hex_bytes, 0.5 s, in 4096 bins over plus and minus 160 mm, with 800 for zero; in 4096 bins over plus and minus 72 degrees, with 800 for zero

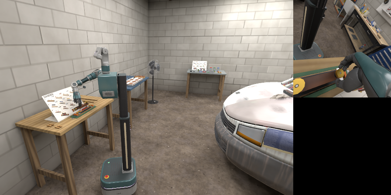R -749 655 1637, 0 100 -1, 51 -1 -86, 30, tips 15 24 124, 23 70 126, 6 69 125, -10 40 66, -22 40 59. Base. Camera 768, 0 33 94, 100 0 0

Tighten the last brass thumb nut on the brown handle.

7F2817802801803242B16800800800800800800800800800800800800800800800800800800
